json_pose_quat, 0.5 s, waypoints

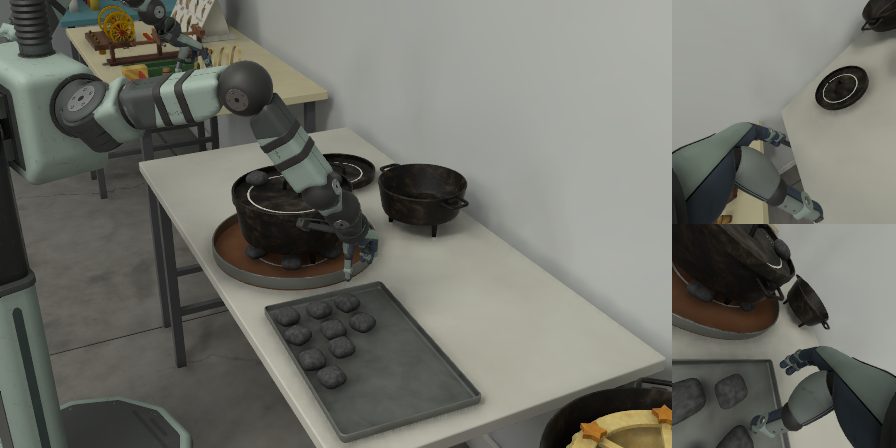R 461 -481 853, 0 0 -100, 93 38 0, 67, tips 13 -1 105, 20 79 105, 5 79 105, -8 33 55. L 570 322 1051, 1 0 -100, -100 0 -1, 81, tips 12 10 103, 20 -88 105, 5 -90 106, -9 -34 55. Base. Camera -461 -1524 1675, 57 68 -46, 77 -64 0
{"right": {"position": [0.461, -0.481, 0.853], "rotation": [0.001, -0.558, -0.830, 0.001], "gripper": 0.067, "thumb": [0.013, -0.001, 0.105], "index": [0.020, 0.079, 0.105], "middle": [0.005, 0.079, 0.105], "ring": [-0.008, 0.033, 0.055]}, "left": {"position": [0.570, 0.322, 1.051], "rotation": [0.004, -0.707, 0.708, -0.001], "gripper": 0.081, "thumb": [0.012, 0.010, 0.103], "index": [0.020, -0.088, 0.105], "middle": [0.005, -0.090, 0.106], "ring": [-0.009, -0.034, 0.055]}, "base": [0.000, 0.000, 0.000]}

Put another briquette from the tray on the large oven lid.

{"right": {"position": [0.430, -0.536, 0.801], "rotation": [0.001, -0.633, -0.774, 0.002]}, "left": {"index": [0.021, -0.089, 0.105], "middle": [0.005, -0.089, 0.105]}}
